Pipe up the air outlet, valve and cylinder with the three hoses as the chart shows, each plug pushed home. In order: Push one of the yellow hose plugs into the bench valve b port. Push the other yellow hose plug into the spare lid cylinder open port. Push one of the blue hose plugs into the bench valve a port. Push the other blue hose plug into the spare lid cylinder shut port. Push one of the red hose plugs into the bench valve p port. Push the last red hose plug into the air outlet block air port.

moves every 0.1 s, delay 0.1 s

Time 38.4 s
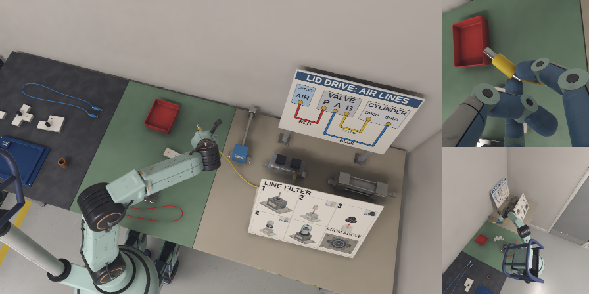C566 R477791394490573568542565436016t500528601i511503644m492503643e411724305

R495458503508510499500
R495465503507509500500
R496474502504506500500
R498482501502503500500
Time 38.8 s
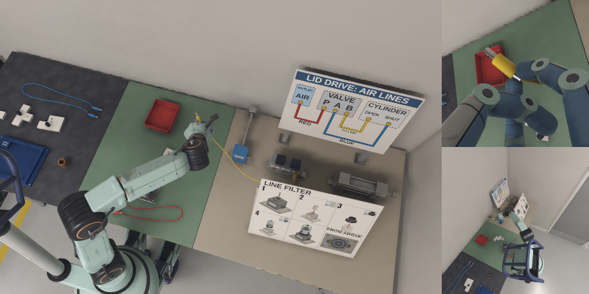C566 R475773395501565576533571438016t500528601i511503644m492503643e402722300

R499491501
hold
hold
hold
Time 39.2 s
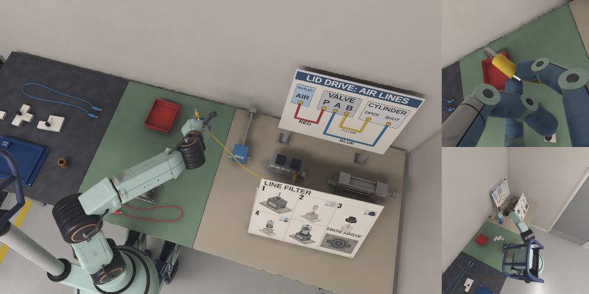C566 R475770395503564576532572438016t500528601i511503644m492503643e402722299

hold
hold
hold
B500499500
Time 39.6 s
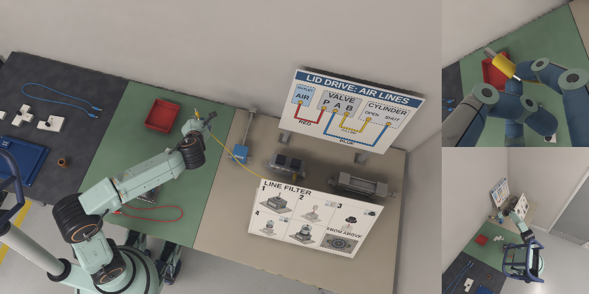C566 R475770395502564576532572438016t500528601i511503644m492503643e402722299

B500497500
B500495500
R501500500 B499493500
B499491500
